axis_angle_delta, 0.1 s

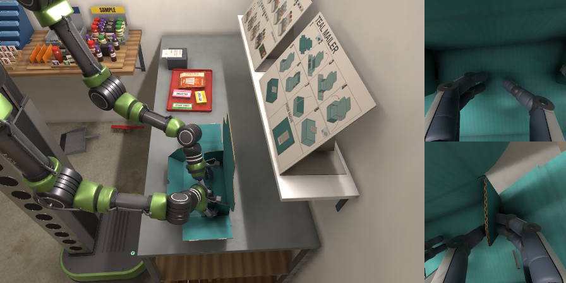R 569 -184 855, 45 9 -89, -20 -96 -20, 0, tips 0 -8 145, 12 7 145, -12 8 146. L 557 -67 842, 34 1 -94, -16 -98 -7, 27, tips 0 22 144, 12 -22 146, -12 -24 146. Base. Camera 517 -656 1806, 6 64 -77, 100 -6 2

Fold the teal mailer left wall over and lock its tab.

right position: -0.1 -0.1 -0.9; rotation: 0.49 0.87 0.00 0.6; thumb: 0.0 2.6 -1.6; index: 0.0 -1.8 -0.8; middle: 0.0 -2.3 -1.4
left position: 0.1 0.0 -0.1; rotation: -0.40 -0.59 -0.70 0.1; gripper: 3.1; thumb: 0.0 0.4 0.1; index: 0.0 -0.3 0.0; middle: 0.0 -0.2 0.0
base: 0.0 0.0 0.0
